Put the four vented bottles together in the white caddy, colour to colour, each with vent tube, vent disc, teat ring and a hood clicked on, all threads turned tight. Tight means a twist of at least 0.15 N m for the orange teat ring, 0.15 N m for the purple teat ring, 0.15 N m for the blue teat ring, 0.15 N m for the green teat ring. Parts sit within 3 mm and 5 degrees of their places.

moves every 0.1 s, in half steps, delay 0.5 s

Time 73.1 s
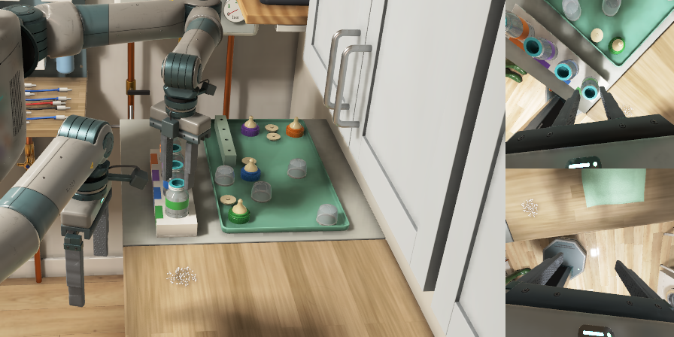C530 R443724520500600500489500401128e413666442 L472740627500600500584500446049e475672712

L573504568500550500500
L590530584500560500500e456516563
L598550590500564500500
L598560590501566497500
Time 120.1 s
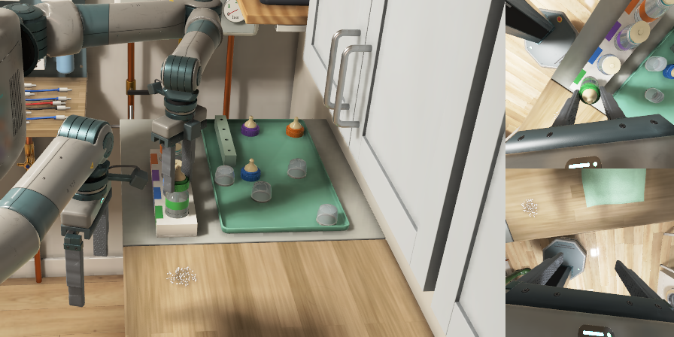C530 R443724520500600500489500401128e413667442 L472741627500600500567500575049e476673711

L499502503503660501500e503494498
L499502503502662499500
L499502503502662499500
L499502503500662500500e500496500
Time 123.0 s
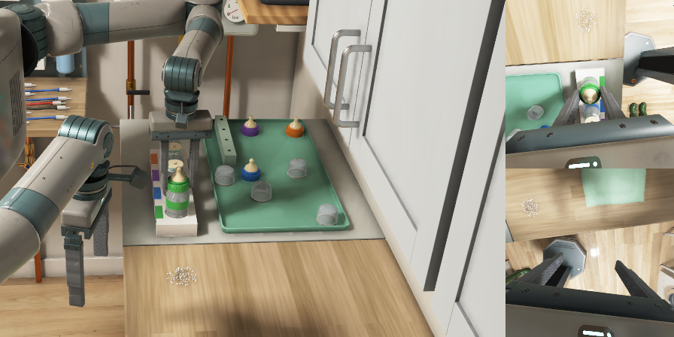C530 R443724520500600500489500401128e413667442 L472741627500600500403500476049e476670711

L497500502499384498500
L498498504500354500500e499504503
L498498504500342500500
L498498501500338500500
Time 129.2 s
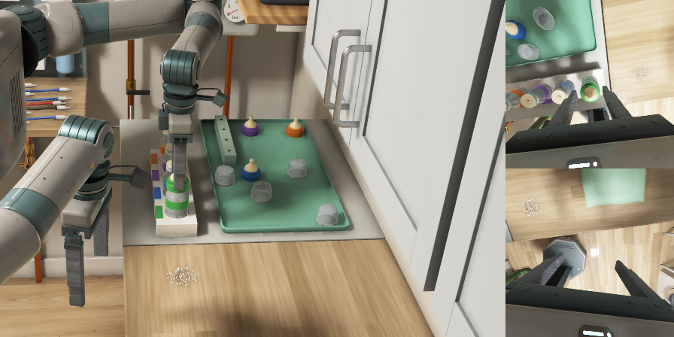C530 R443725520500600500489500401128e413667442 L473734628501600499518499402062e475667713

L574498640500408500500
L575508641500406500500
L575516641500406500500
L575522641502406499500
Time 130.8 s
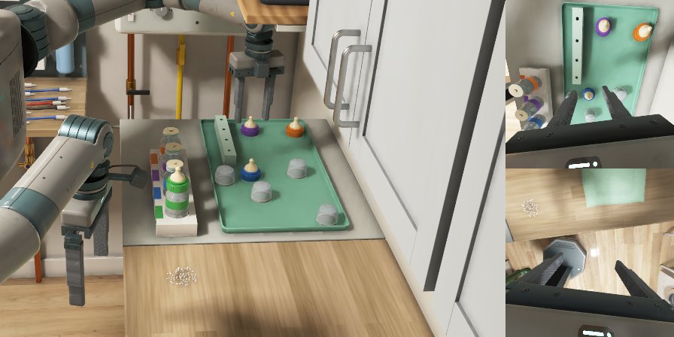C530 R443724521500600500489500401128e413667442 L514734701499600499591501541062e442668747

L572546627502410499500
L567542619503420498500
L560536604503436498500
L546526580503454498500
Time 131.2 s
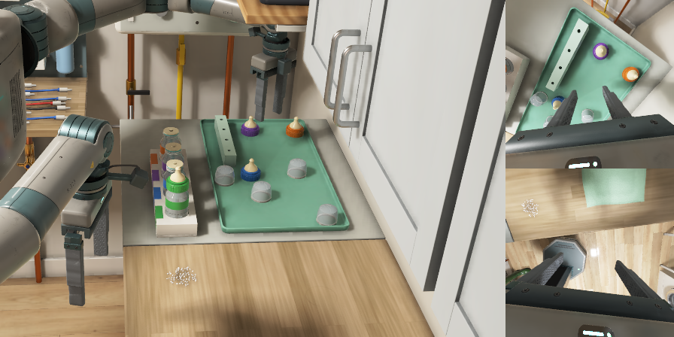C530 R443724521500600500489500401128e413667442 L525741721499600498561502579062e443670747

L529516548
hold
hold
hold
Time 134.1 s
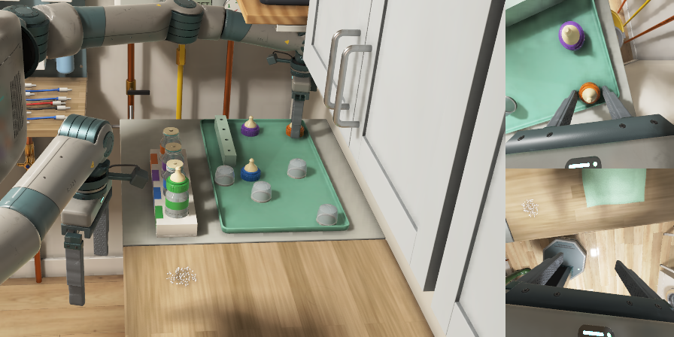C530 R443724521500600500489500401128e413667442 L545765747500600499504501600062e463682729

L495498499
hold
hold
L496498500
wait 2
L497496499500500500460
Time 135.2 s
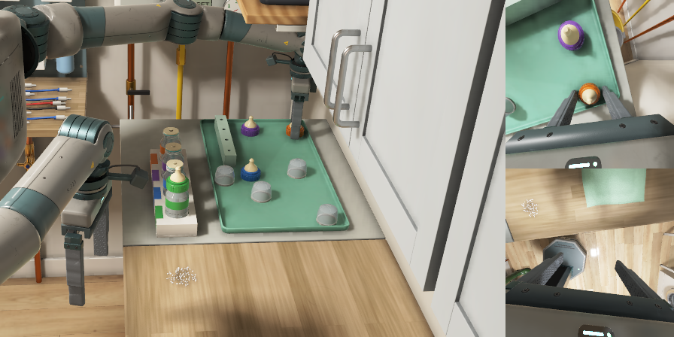C530 R443724521500600500489500401128e413667442 L545765747500600500504500600062e462683729

L490462495500500500490
L476442484502490499500
L453428465501476497500
L429426447500458500500
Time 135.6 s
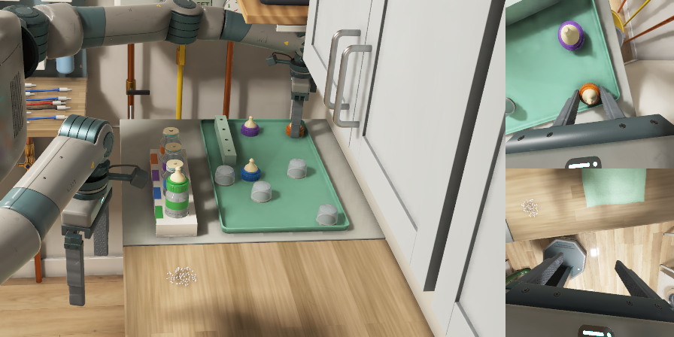C530 R443724521500600500489500401128e413667442 L545765747500600499504501600048e462683729

L408428432497446499500
L395432423497438502500
L389438415497436502500
L386442415497434502500
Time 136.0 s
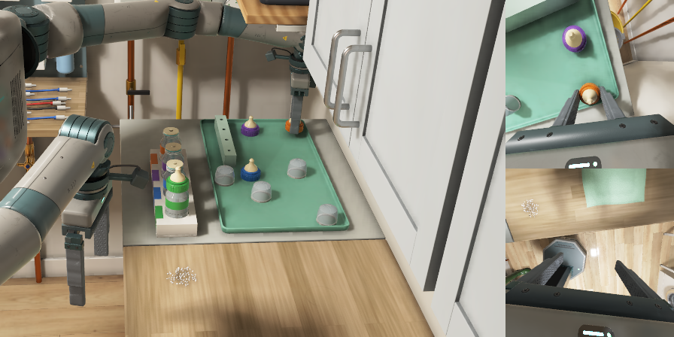C530 R443724521500600500489500401128e413667442 L543760746500600500502500600048e460680731

L384448411498434501500
L382450412498432501500
L381454410497432502500
L380456413498432504500e444488527
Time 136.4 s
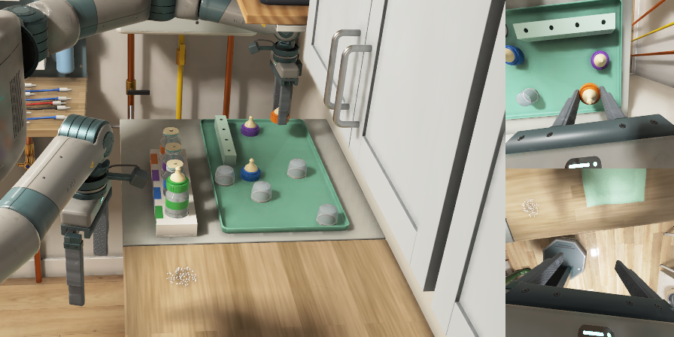C530 R443724521500600500489500401128e413667442 L530750736501600500475500597048e447674744

L382458412498432504500e452484522
L381462410498432504500
L380466409498432504500
L378472410499432503500
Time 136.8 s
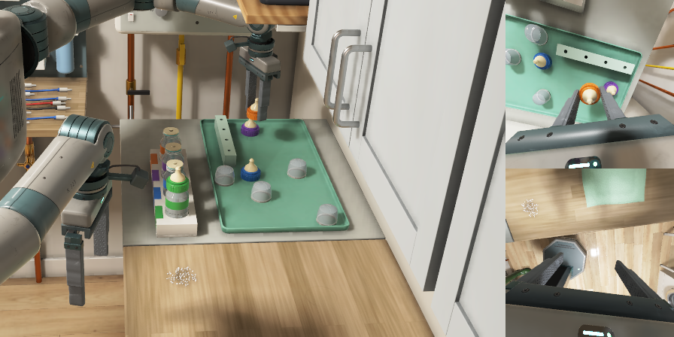C530 R443724521500600500489500401128e413667442 L511742722502600500440501580048e431671754

L378474410498434501500
L381482410498434501500
L382488412497436502500
L393500419498442504500
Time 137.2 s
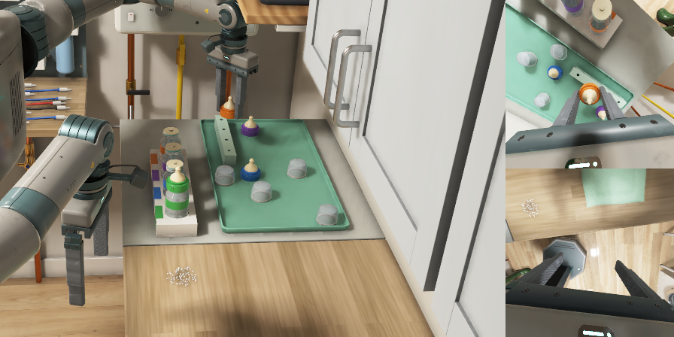C530 R443724521500600500489500401128e413667442 L496736710501600500418501557048e425669757

L408512432498448504500
L431516448499460503500
L458512469
hold
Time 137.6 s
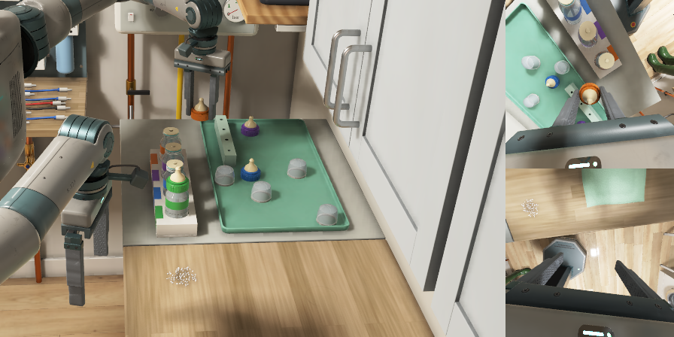C530 R443724521500600500489500401128e413667442 L478733697502600500403502526048e420669759

L490502495
hold
hold
hold
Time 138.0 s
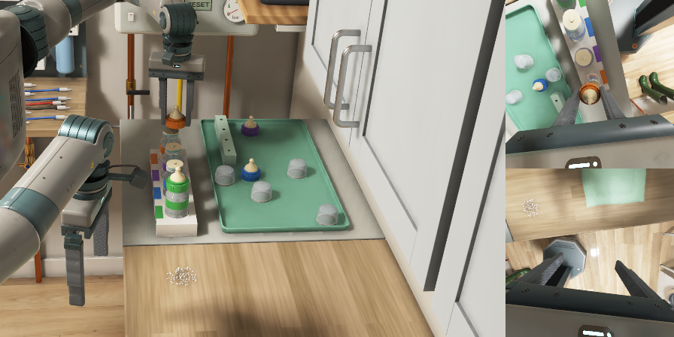C530 R443724520500600500489500401128e413667442 L465734687501600500400501500048e420669759

hold
hold
L500498500
hold
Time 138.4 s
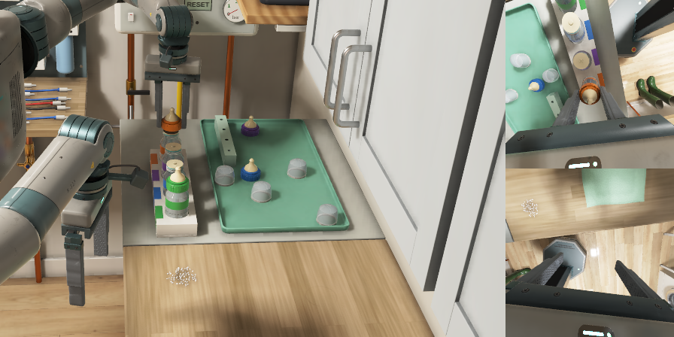C530 R443724521500600500489500401128e413667442 L463735685500600500400500497048e420670759

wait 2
L497506502
L495514503
L495522503
L497526502
L497520502
L498512501
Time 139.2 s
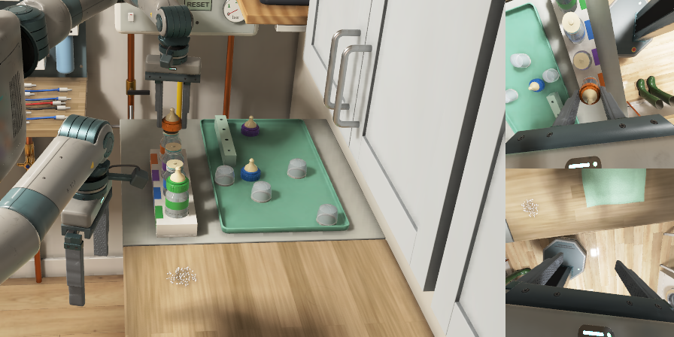C530 R443724521500600500489500401128e413667442 L464735685500600500400500497048e420670759

L497504499
hold
hold
L497502499500530500500
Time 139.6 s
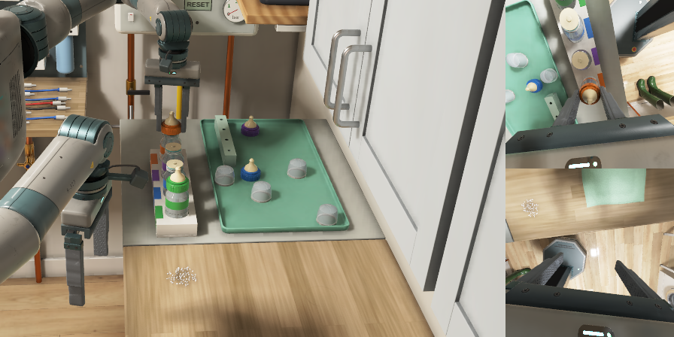C530 R443724521500600500489500401128e413667442 L463739686500600500400500497048e420671759

L497504499500562500500
L497504499500600500500
Re501500502 L497504499500624500500e502496499
L498504501500642500500
L498504501500650500500
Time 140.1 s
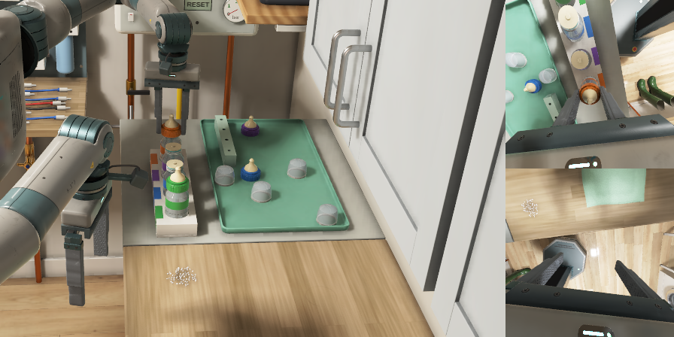C530 R443724521500600500489500401128e413667442 L463740686500600500400500497048e419671759

L498504501500652500500
L498504501499654498500
L500504500499654498500
L500504500499654498500e502500499
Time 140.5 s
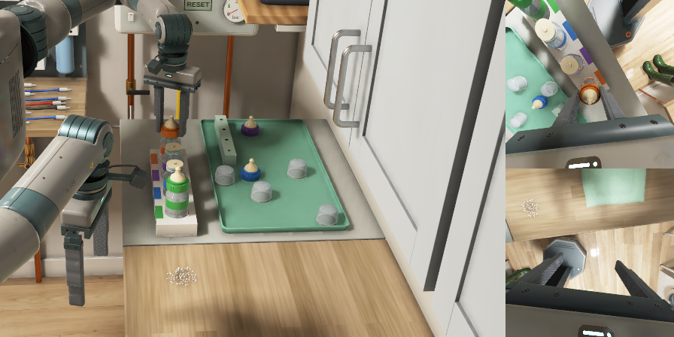C530 R443724520500600500489500401128e413667442 L463740686500600500407500536048e420671759

L500504500500654500500
L500504500500654500500
L500504500499656498500
L500504500499656498500
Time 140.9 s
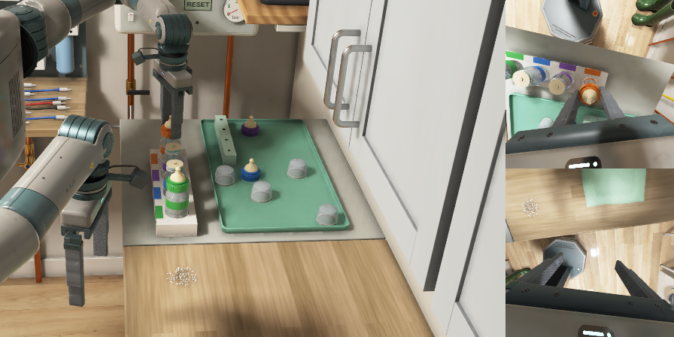C530 R443724520500600500489500401128e413667442 L463740686500600500469500595048e419671759

Re498500501 L500504500499656498500e500496500
L500504500499654498500
L499504498499654498500
L499504498499654498500
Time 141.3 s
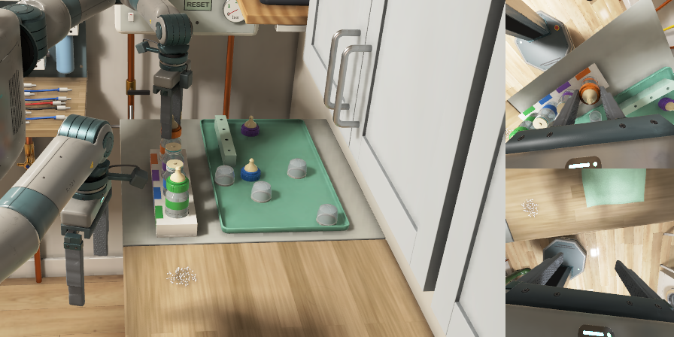C530 R443724520500600500489500401128e413667442 L463740686500600500547500588048e420671759

L499504498499654498500
L499504498499654498500
L497504499499654498500
L497504499499654498500e501498497
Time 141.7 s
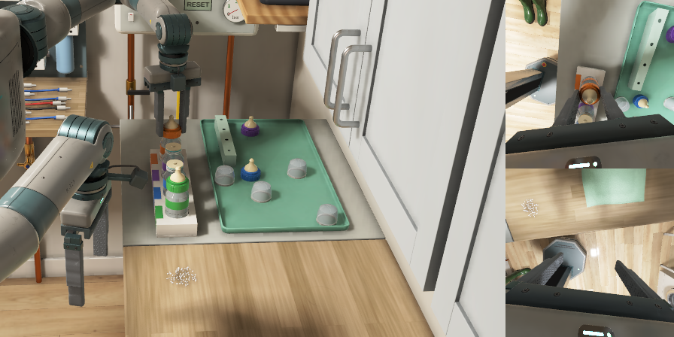C530 R443724520500600500489500401128e413667442 L463740686500600500593500536048e420671759

Re503506501 L497504499499656498500
L497504499500656500500
L497504499500656500500
L497504499500654500500e503500498
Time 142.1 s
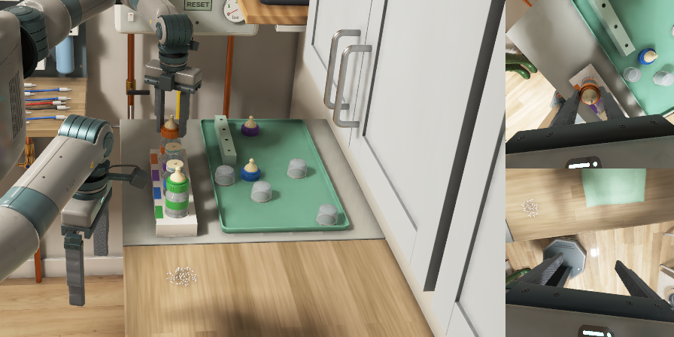C530 R443724521500600500489500401128e413667442 L463740686500600500591500458048e420671759

L497504499499654498500
L497504499499646498500
L497504499499610498500
L497504499500566500500
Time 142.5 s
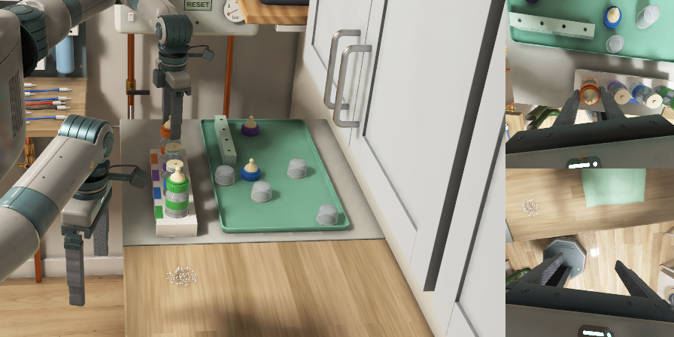C530 R443724520500600500489500401128e413667442 L463740686500600500532500405048e419671759

L498502501500530500500
hold
hold
hold
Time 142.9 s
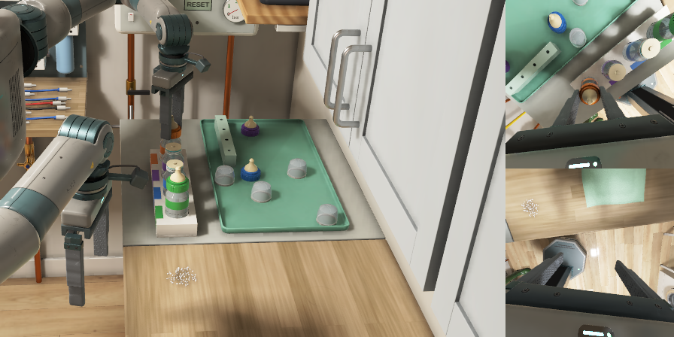C530 R443724520500600500489500401128e413667442 L463740686500600500454500411048e420671759

hold
L498498501
hold
hold
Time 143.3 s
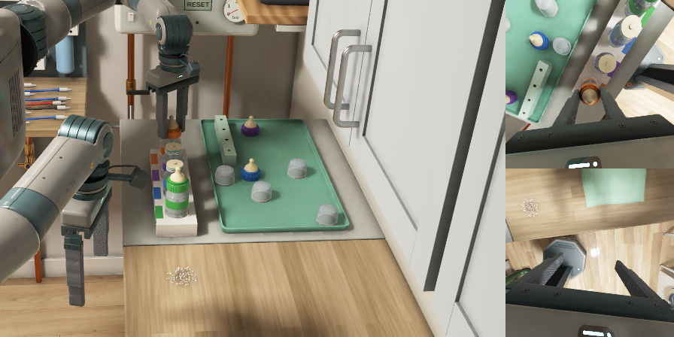C530 R443724520500600500489500401128e413667442 L463740686500600500431500428048e420671759

hold
L497498499500500500510
L497500499500500500509
L497500499500498500500
L497500499500462500500
L497500499500416500500
L497500499500374500500
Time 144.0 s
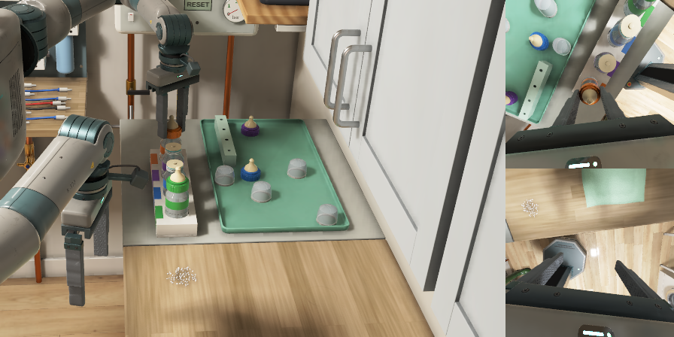C530 R443724521500600500489500401128e413667442 L463740686500600499431500428048e419671759

L497500499500352500500
L497500499500342500500
L497500499500340500500
L497498499500338500500e504496500
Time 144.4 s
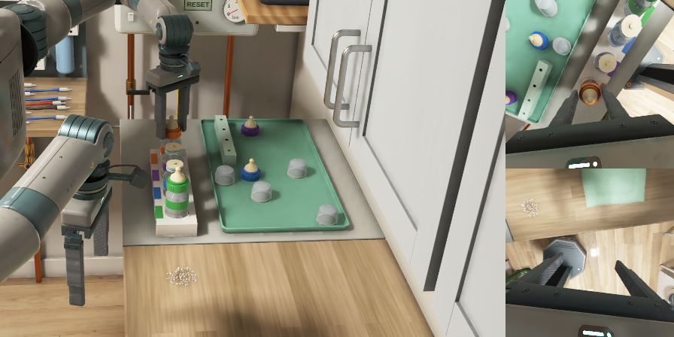C530 R443724521500600500489500401128e413667442 L463741686500600499433500426057e419671759

L497498499500338500500
L497498499498338501500
L498498501498338501500
L498498501500338500500
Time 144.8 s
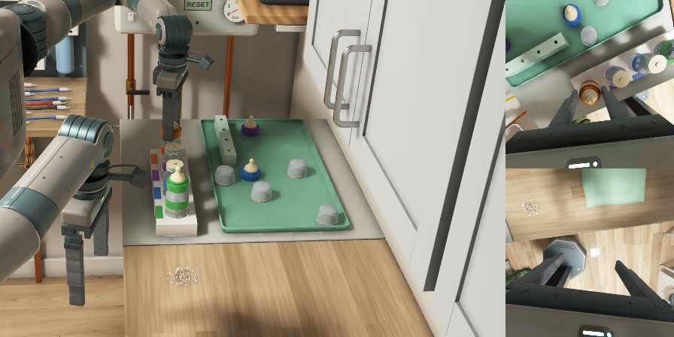C530 R443724521500600500489500401128e413667442 L463741686500600500496500400057e419672759

L498498501500338500500
Re499500503 L497498499500338500500e503496498
L499498498500338500500
L499498498500338500500
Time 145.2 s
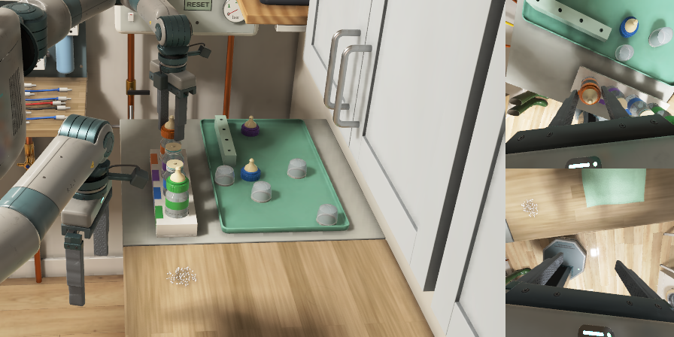C530 R443724521500600500489500401128e413667442 L463741686500600500579500439057e419671759

L497498499500340500500
L497498499500340500500
L497500499500338500500
L497498499500338500500
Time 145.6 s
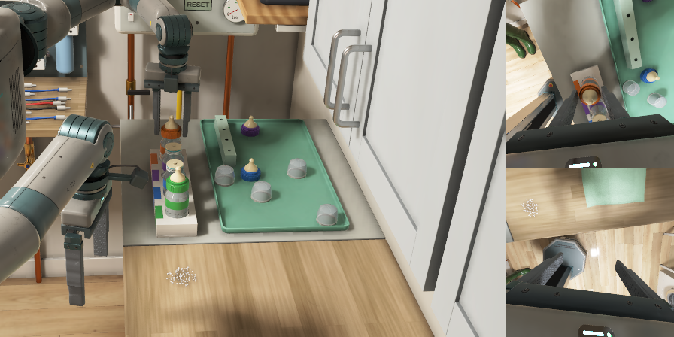C530 R443724521500600500489500401128e413667442 L463741686500600500598500520057e419671759

L497498499500338500500e503498501
L497498499500338500500
L498498501500338500500
L498500501500338500500
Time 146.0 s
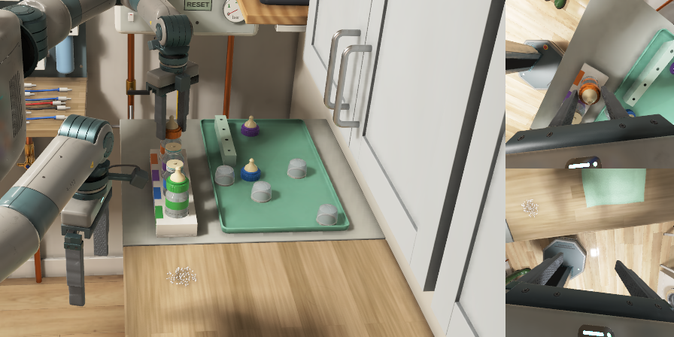C530 R443724520500600500489500401128e413667442 L463741686500600500559500580057e420672759

L498500501500338500500
L499498498500338500500e504498500
Re503508501 L497498499500342500500
L497498499500378500500
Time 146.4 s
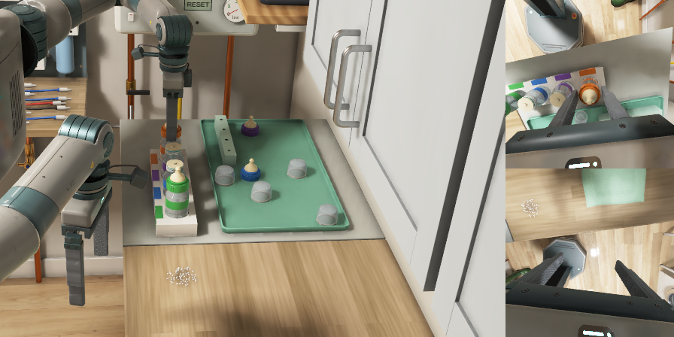C530 R443724521500600500489500401128e413666442 L463741686500600500479500598057e419672759

L497498499500424500500
L497498499500464500500
hold
hold
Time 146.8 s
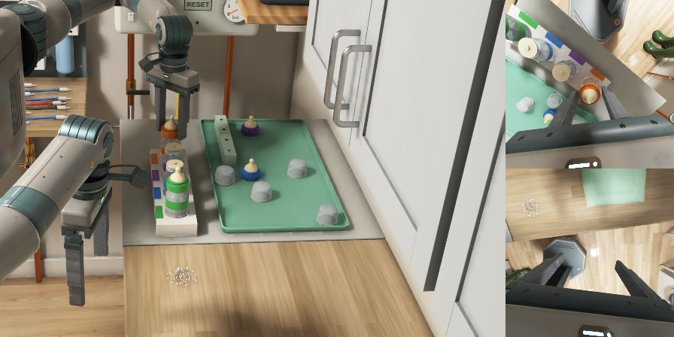C530 R443724521500600500489500401128e413666442 L463741686500600500408500539057e419672759

hold
hold
L497498499500500500460
L497498499500500500460
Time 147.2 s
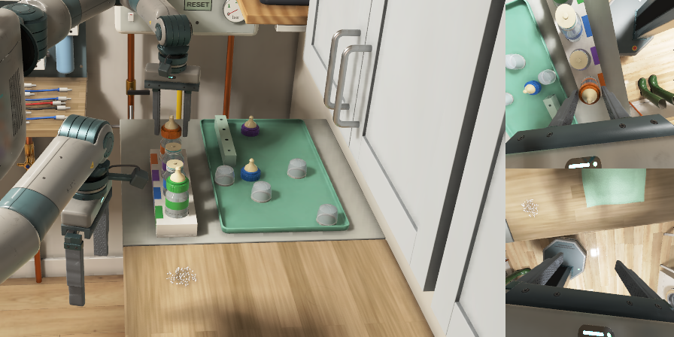C530 R443724521500600500489500401128e413667442 L463741686500600500400500497057e419672759

L497498499500500500460
L499498498500500500490
L499498498500504500490
L499500498500538500490
L497502499500582500500
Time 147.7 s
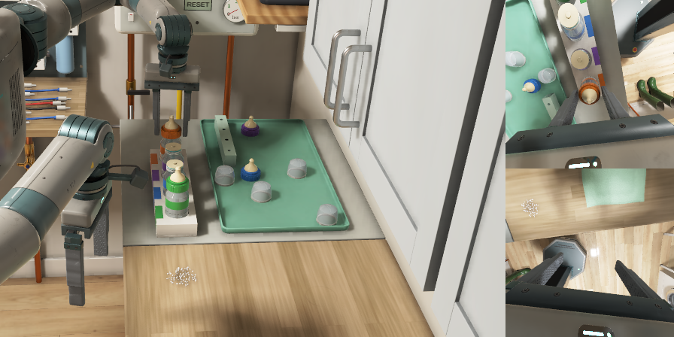C530 R443724521500600500489500401128e413667442 L463741686500600500400500496052e419672759

L497502499500624500500
Re499500503 L497502499500646500500e502496499
L497502499500656500500
L497502499500660500500
L497502499500662500500
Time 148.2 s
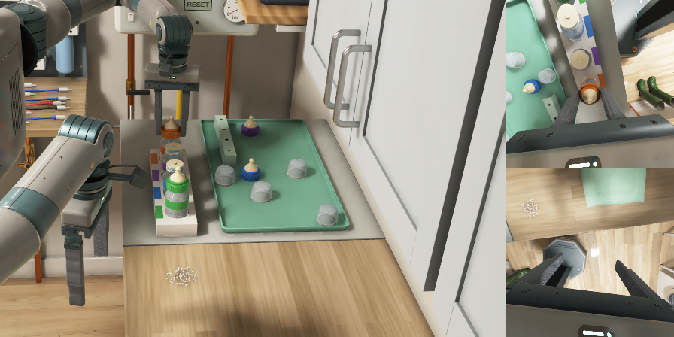C530 R443724521500600500489500401128e413667442 L463741686500600500400500499049e420672759

L497502499500662500500
L496502500500662500500
L496502500500662500500e499498503
L497502502500662500500
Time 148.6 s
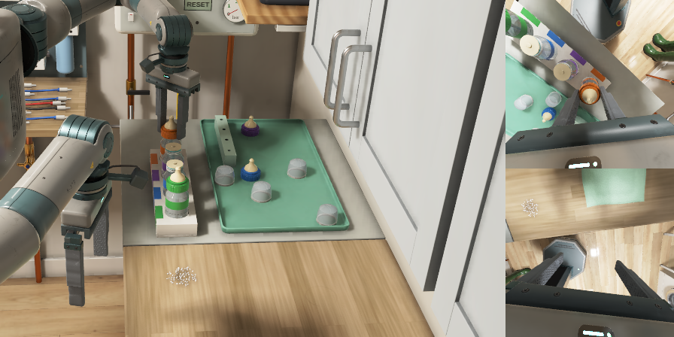C530 R443724520500600500489500401128e413667442 L463741686500600500428500570049e420672759

L497502502500662500500
L498502501500662500500
L498502501500662500500
L498502501500662500500
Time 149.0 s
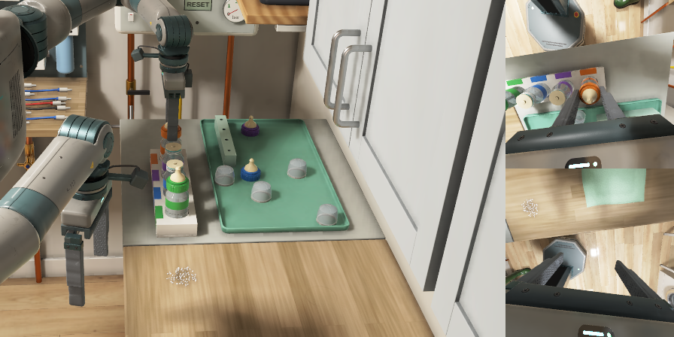C530 R443724520500600500489500401128e413667442 L463741686500600500505500600049e420672759

L498502501500662500500e504498500
L498502501500660500500
L498502501500660500500
L498502501500660500500
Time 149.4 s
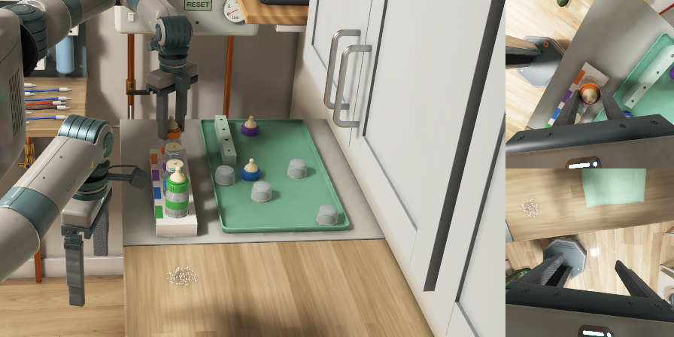C530 R443724520500600500489500401128e413667442 L463741686500600500578500562049e419672759

L498502501500662500500
Re501502502 L498502501502662499500e503496498
L498502501502662499500
L498502501502662499500
